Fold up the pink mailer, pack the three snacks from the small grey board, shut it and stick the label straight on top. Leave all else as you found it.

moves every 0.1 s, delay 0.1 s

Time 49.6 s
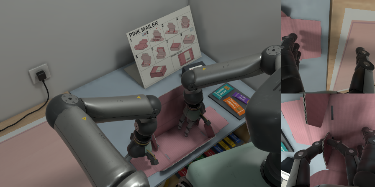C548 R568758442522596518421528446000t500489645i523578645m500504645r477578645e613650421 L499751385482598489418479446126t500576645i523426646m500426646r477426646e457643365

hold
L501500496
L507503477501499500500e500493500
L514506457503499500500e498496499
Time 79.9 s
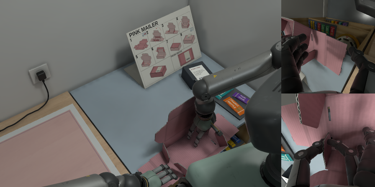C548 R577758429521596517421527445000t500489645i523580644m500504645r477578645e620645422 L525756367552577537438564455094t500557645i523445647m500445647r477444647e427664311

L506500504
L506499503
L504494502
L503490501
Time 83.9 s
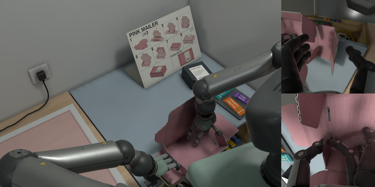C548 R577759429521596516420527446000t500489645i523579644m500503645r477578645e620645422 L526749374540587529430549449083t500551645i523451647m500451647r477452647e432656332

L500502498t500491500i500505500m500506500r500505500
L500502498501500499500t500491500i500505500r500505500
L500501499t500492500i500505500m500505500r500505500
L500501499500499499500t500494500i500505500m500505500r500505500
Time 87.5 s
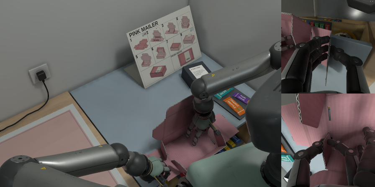C548 R577758431523596515418527450000t500489645i523580644m500503645r477578645e619645422 L524756378543586527428551453000t500511644i523496645m500496646r477496645e431660330

R499505505501505498500 L490499514500505501500
R499505505501505499500 L490499513500504500500
R499505505501505499500 L491500512500504500500
R500506504501504498500 L493500509500503500500
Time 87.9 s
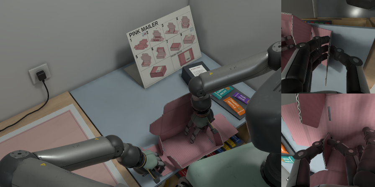C548 R576758432524596514414527456000t500489645i523580644m500503645r477578645e618646422 L519756384545586524425551458000t500511644i523496645m500496646r477496645e432656331

L496499506500502500500
R501506502 L499496504499501501500
L501493502498501502500
L502492501498501502500
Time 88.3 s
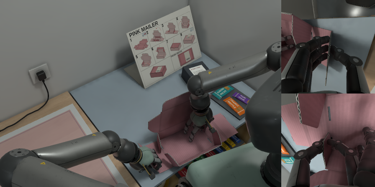C548 R575758433524596513413527459000t500489645i523580644m500503645r477578645e617646422 L517756387545586522423550460000t500511644i523496645m500496646r477496645e432655332

L503491502498501502500
L506487503496501504500
L509483504494501506500
L513482506493501508500
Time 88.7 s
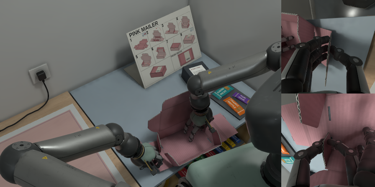C548 R575758433524596513413527459000t500489645i523580644m500503645r477578645e617646422 L518752388542589518421546460000t500511644i523495645m500496646r477496645e434652337

L515483507492501510500e526478541
L518481509491501511500
L520482510491500511500
L520486510493500507500
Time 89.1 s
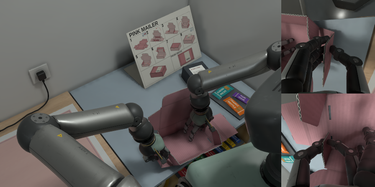C548 R575758434524596513413527458000t500488645i523580644m500503644r477578645e617646422 L523745391529595507415529457000t500511644i523495646m500496647r477496645e444644353

R502507500 L519489509495501502500
L515492508t500479489i500512493m500516491r500511494
L512495506498500499500
L511497506498500499500
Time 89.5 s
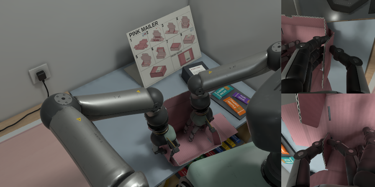C548 R575758434524596513413527459000t500488645i523580644m500503644r477578645e617646422 L531740395523597500413521455000t500511644i523495646m500496647r477496645e455640363

L511498505t500484492i500510495m500512494r500508496
L504498501t500494498i500503498m500504498r500503499
L494499497500500499500t500501500i500499500m500499500r500499500
L490499494501500500500
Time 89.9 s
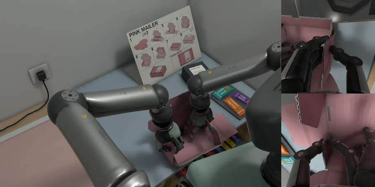C548 R575758434524596513413527459000t500488645i523580644m500503644r477578645e617646422 L534740396523597499413520455000t500511644i523494646m500496647r477496645e458640365

L489499493i500501500m500501500r500501500
L489498494501499500500i500501499m500501499r500501499
L490497494502499501500t500500499i500499499m500499499r500499499
L490496494t500504499i500495499m500495499r500494499e493493493
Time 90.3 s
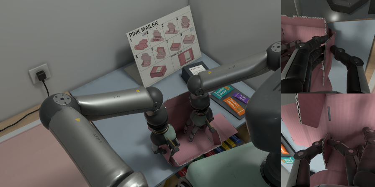C548 R575758434524596513413527459000t500488645i523580644m500503644r477578645e617646422 L529740394523597501413521455001t500513644i523493647m500494647r477495645e453640362

L489494494501500501500t500502499i500496500r500495500
L489490494501500501500t500504500i500494501m500494500r500493501
L488487493501500501500t500504501i500495501m500493501r500495502
L485486493502499500500t500507501i500492500m500491500r500492501
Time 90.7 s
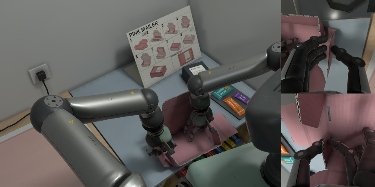C548 R575758434524596513413527459000t500488645i523580644m500503644r477578645e617646422 L525737391522598503413521455009t500516644i523489646m500490646r477489645e449637358

L480489492503499499500t500505501i500496500m500495500r500496501
L470500490505499499500t500507501i500494500m500494500r500494501
L465510489506499499500t500508500i500492500m500493500r500492500
L477509492t500508500i500491500m500492500r500491500
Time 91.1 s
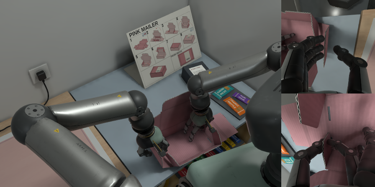C548 R575759434524596513413527459000t500488645i523580644m500503644r477578645e617646422 L515733388522597508414524455022t500522645i523483646m500482646r477483646e440636347

L492503497501500500500t500505500
Lt500502500
Lt500499500
L501500500t500499500
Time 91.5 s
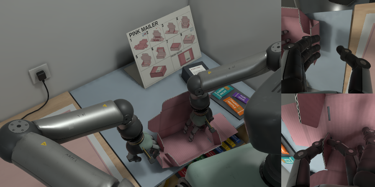C548 R575758434524596513413527459000t500488645i523579644m500503644r477578645e617646422 L509736386523597512414526456036t500529645i523474646m500475647r477475646e436638341

hold
L502500499500502500500t500502500i500498500m500497500r500497500e501497502
L509500496500508501500e506495509
L515500492500514503500
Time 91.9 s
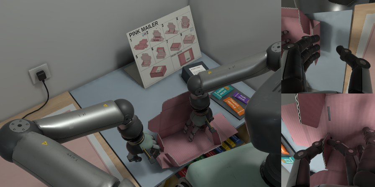C548 R575758434524596513413527459000t500488645i523579644m500503644r477578645e617646422 L509736386523597511414526457037t500528645i523473646m500474647r477474646e436637341

L517500491500517503500t500504500i500496500m500496500r500497500
L518500490499518503500t500502500i500498500m500498500r500498500
L518500489499518503500t500505500i500495500m500495500r500495500
L517501489500518503500t500502500i500498500m500499500r500498500
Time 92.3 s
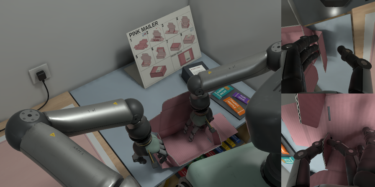C548 R575758434524596513413527459000t500488645i523579644m500503644r477578645e617646422 L516736382522597505405522478044t500531645i523470646m500470647r477470646e440636348

L517504488500517503500t500505500i500495500m500496500r500496500
L518508488499516503500t500502500i500498500m500498500r500499500
L517514491499513503500t500505500i500495500m500495500r500495500
L515521494500509503500t500502500i500499500m500498500r500498500e519510520
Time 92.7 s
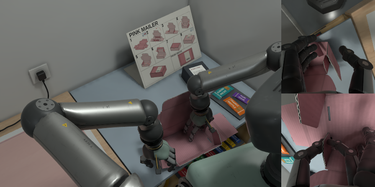C548 R575758434524596513413527459000t500488645i523579644m500503644r477578645e617646422 L523738377518598500402518504051t500535645i523466646m500467647r477467646e447636356

L516528495500507502500t500505500i500496500m500496500r500495500e521516520
L516529497500506502500t500506500i500495500m500495500r500495500
L516521502500504501500m500495500r500495500
L513511507
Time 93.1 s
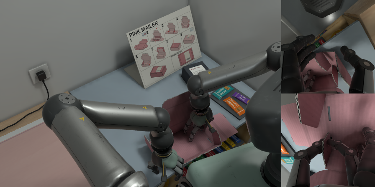C548 R575758434524596513413527459000t500488645i523579644m500503644r477578645e617646422 L530749375514599497402514516059t500539645i523463646m500463647r477462646e456642364

L506504511
L499500513501500500500
L495499514
L495499514t500499500
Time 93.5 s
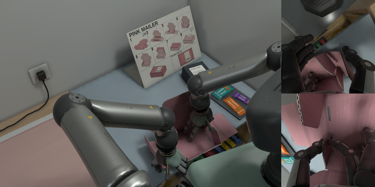C548 R575758434524596513413527459000t500488645i523580644m500503644r477578645e617646422 L533752379514599498403514518065t500542645i523460646m500460647r477459646e460645367

L500500512500501500500t500496500i500502500m500502500r500502500
L505500509500503500500t500491499i500505500m500505500r500505500
L508499507500504500500t500483497i500509499m500509499r500509499
L510499507500504500500t500476494i500512498m500512498r500513498
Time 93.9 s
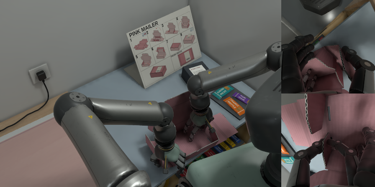C548 R575758434524596513413527459000t500488645i523579644m500503644r477578645e617646422 L532752384514599497403514520061t500539645i523462646m500461647r477460646e461644368

L511500507500504500500t500478495i500510499m500510499r500512499
R502506500501501498500 L511500506500505500500t500483496i500512498m500512498r500514498
L511499506500504500500t500494501i500508500m500508500r500508500
L512498507500503500500t500501502e513497508
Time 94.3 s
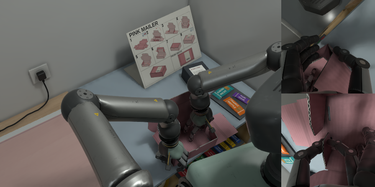C548 R575758434524596513413527459000t500488645i523579644m500503644r477578645e617646422 L536752387513599496405514526027t500518640i523474645m500474645r477474645e465644371

L513498507t500504503i500502501m500502501r500502501
L512497507500502498500i500501501
L507496505497505491500t500503502i500500501m500500501
L502494504494508484500i500499501m500499501r500500501
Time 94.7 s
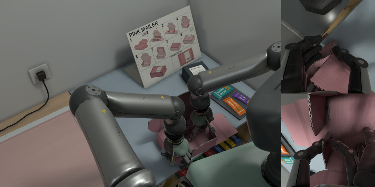C548 R575758434524596513413527459000t500488645i523579644m500503644r477578645e617646422 L541751389514599495406515530024t500521643i523479645m500479645r477478646e470644373

L498493503492511479500t500505501i500496501m500496501r500496501
L496493502491511476500t500509501i500492501m500493501r500493501
L497494502493506480500t500512500i500490500m500490500r500490500
L499497502t500511500
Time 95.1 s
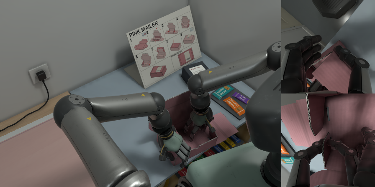C548 R575758434524596513413527460000t500488645i523578645m500503644r477578645e617646422 L541749389539590480419544539034t500527645i523476647m500476647r477476646e459647366

Lt500509500
Li500498500
R501500500500500500500
Lt500501500
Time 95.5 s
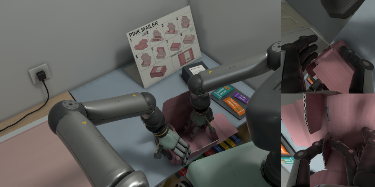C548 R575758434524596513413527460000t500488645i523578645m500503644r477578645e617646422 L541748390546586477423551538052t500537645i523468646m500468646r477468646e457649364

hold
R500501498 Lt500499500
Lt500498500
Lt500497500
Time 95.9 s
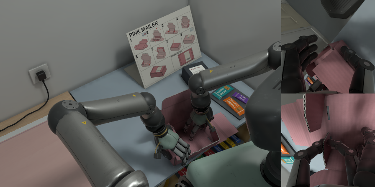C548 R575758434523596513412526460000t500488645i523577645m500503644r477578645e618646422 L540748390546586477423551538053t500538645i523468646m500468646r477468646e456649364

R501502499 L500499499500500499500t500496500
R501505498500500498500 L499498499497499493500t500496500
R501508496501500497500 L497496500494498486500t500496499
R500507497501500497500 L495496502492495481500
